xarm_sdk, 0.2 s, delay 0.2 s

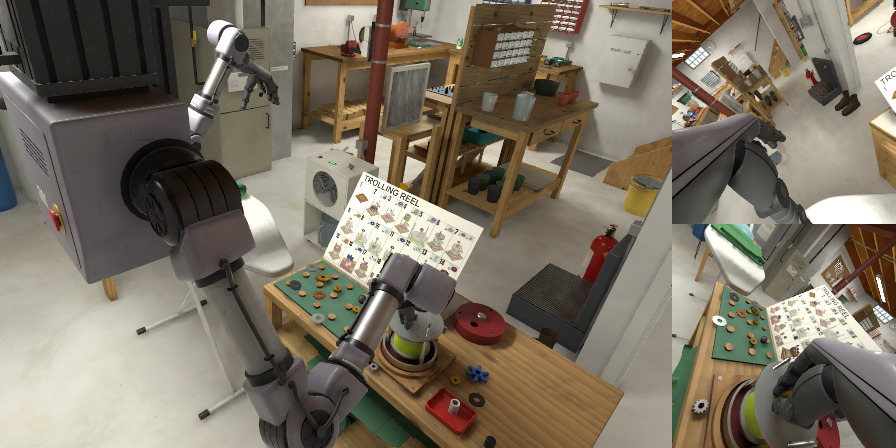R 466 -317 128, 16 -2 -99, 59 80 8, 2, tips 15 35 124, 21 51 125, 5 54 125, -12 43 55, -28 40 51. L 592 425 415, 0 0 -100, -100 0 0, 96, tips 15 12 123, 26 -105 124, 5 -106 125, -16 -106 122, -40 -102 103. Base. Camera -192 -715 805, 62 60 -51, 73 -68 7
right.set_servo_cartesian([466.0, -316.7, 128.2, 175.4, 8.3, 142.8])
right.set_gripper_position(18)
right.move_thumb(14.8, 35.3, 123.9)
right.move_index(20.7, 50.8, 125.2)
right.move_middle(5.0, 53.7, 125.2)
right.move_ring(-11.8, 43.5, 55.4)
right.move_little(-27.7, 39.9, 50.9)
left.set_servo_cartesian([592.4, 424.7, 415.4, 180.0, 0.0, -90.0])
left.set_gripper_position(850)
left.move_thumb(15.0, 12.0, 123.1)
left.move_index(25.9, -105.4, 124.4)
left.move_middle(5.0, -106.2, 125.3)
left.move_ring(-16.1, -106.4, 121.7)
left.move_little(-39.7, -102.0, 103.2)
base.move(0.0, 0.0, 0.0)

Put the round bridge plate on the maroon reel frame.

right.set_servo_cartesian([466.1, -316.8, 129.6, 175.4, 8.3, 142.8])
right.set_gripper_position(36)
right.move_thumb(14.8, 34.3, 123.9)
right.move_index(20.7, 52.1, 125.4)
right.move_middle(5.0, 54.8, 125.2)
right.move_ring(-11.6, 43.5, 55.4)
right.move_little(-27.5, 39.9, 50.8)
left.set_servo_cartesian([592.5, 424.6, 415.4, 180.0, 0.0, -90.0])
left.move_thumb(15.0, 11.9, 123.1)
base.move(-0.1, 0.2, 0.0)
